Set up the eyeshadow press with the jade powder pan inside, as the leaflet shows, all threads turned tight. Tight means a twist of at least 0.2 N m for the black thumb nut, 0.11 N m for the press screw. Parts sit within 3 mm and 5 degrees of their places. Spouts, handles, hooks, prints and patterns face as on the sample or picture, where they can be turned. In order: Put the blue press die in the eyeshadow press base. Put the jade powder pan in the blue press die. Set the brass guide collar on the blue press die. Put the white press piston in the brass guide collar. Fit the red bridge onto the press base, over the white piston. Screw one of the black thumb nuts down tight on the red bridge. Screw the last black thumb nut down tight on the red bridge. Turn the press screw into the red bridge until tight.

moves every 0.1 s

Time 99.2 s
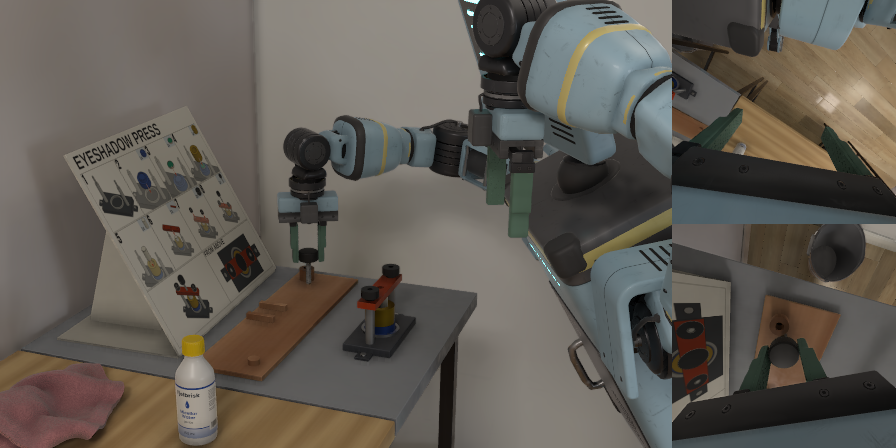C518 R488658678499600500600501509036e560610704 L549582508500600500504500400110e589556448

R500501500500500500494
R500499499500498499500
R501492498500490500500
R503483494500480500500
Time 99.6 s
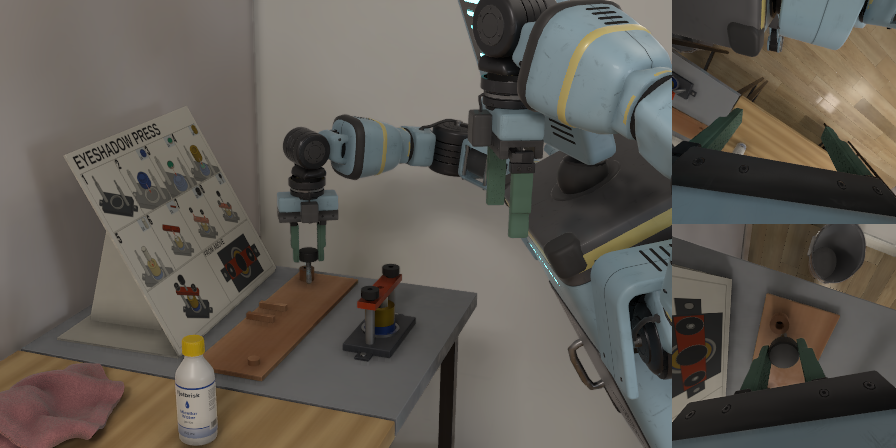C518 R488657677500600500599500516036e560610704 L549582508500600500504500400110e589556448

R510478482500468500500
R517477469501458500500
R521479462501455500500
R522481460500454500500e497491497
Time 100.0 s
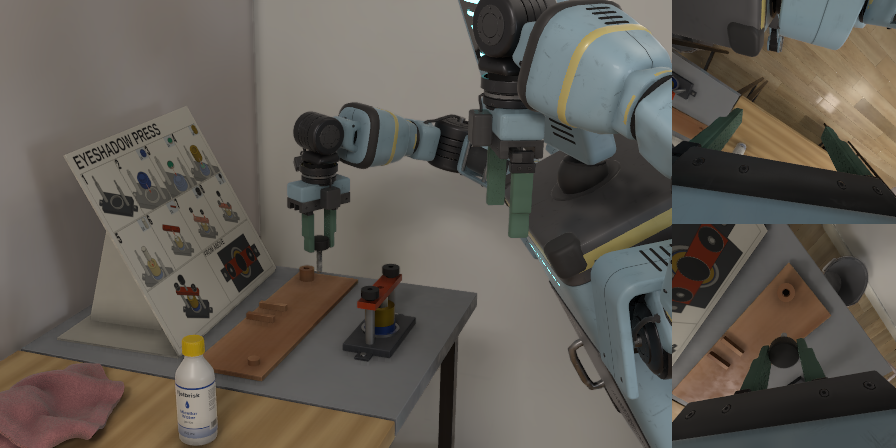C518 R494647666499600501574500567036e559608704 L549582507500600500504500400110e589556448

R522482459499453499500
R523482459499454499500
R523482459500454499500
R522482459500454500500e486490490
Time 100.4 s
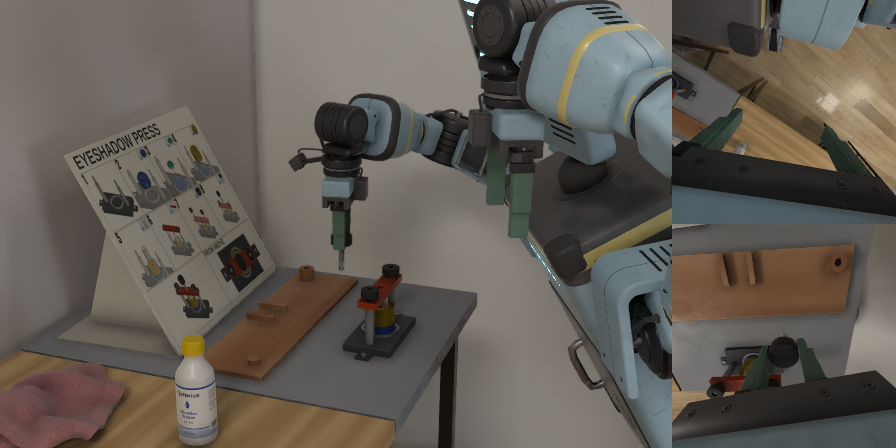C518 R504639648500600500512500599036e556604701 L549582508500600500504500400110e589556448

R522482459500453500500e485486488
R522482460500454499500
R522482460500455499500
R520484463499457499500
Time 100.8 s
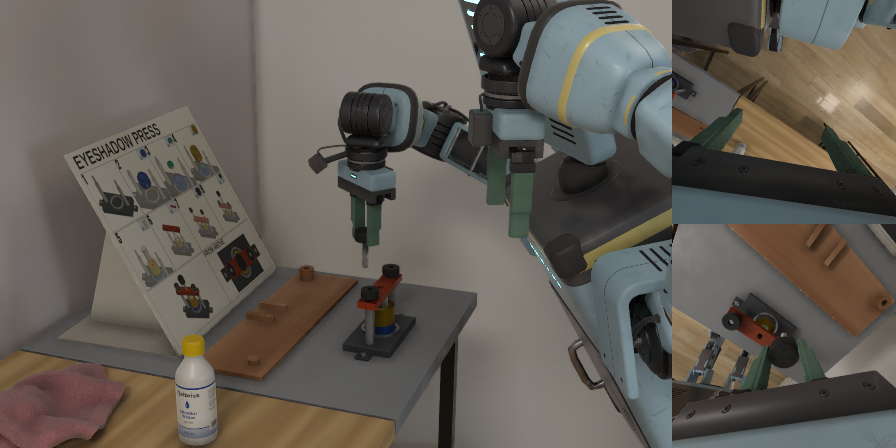C518 R514631629500600501444499583036e548599694 L549582508500600500504500400110e589556448

R515492474499466499500e487492487
R508499485500477500500
R504502493500488500500
R501501497499495500500
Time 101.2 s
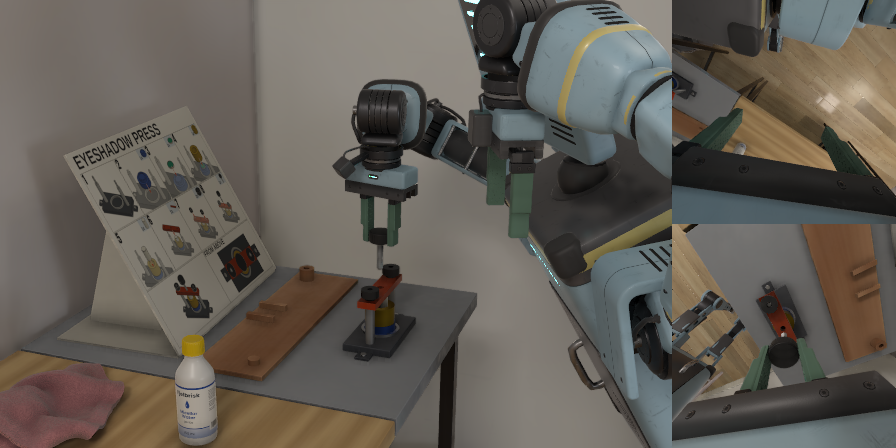C518 R519629621500600501417500556036e543597690 L549582508500600500504500400110e589556448

R500500499
R500500500500500500500
hold
hold
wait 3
